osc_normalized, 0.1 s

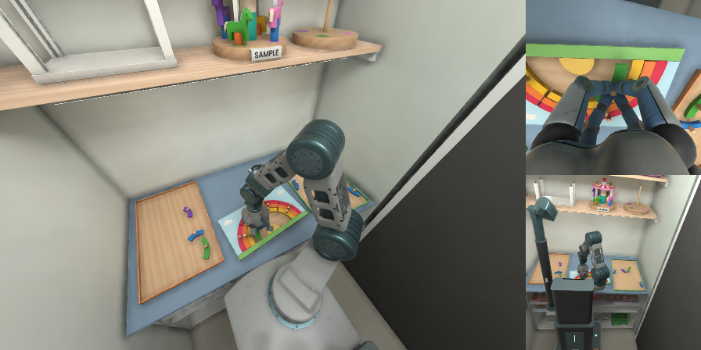R 355 -8 64, 0 0 -100, 57 82 -1, 7, tips 0 -13 157, 13 0 157, 0 13 157, -13 0 157. Base. Camera 12 128 788, 61 -30 -73, -44 -90 0

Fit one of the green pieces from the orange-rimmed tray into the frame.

[-0.001, -0.002, -0.029, 0.004, 0.001, 0.007, 1.00, 0.000, 0.000, 0.000, 0.000, 0.000, 0.000, 0.000, 0.000, 0.000, 0.000, 0.000, 0.000, 0.000, 0.000, 0.000]
